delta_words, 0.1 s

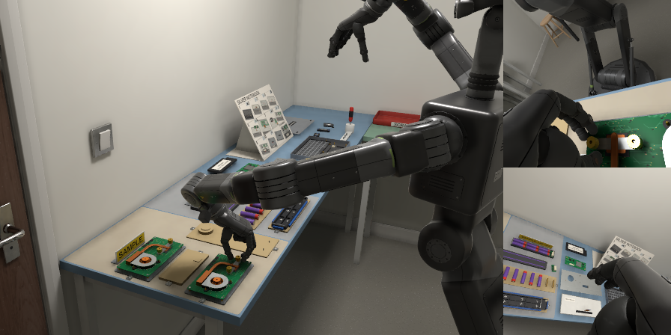R 284 174 1333, 0 100 0, -70 0 71, 96, tips 15 -12 123, 21 106 124, 4 106 125, -13 107 122, -28 104 102. L -21 687 1066, 0 100 1, -100 0 -7, 20, tips 15 -29 124, 24 -64 126, 7 -64 125, -10 -41 60, -22 -40 54. Base. Camera 725, 1 37 93, 100 -3 0

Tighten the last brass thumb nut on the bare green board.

R right 0 L near 1 ccw 32 tipright 1 close 1t500499500i500500500m500500500r500499503l500500503 B500500500
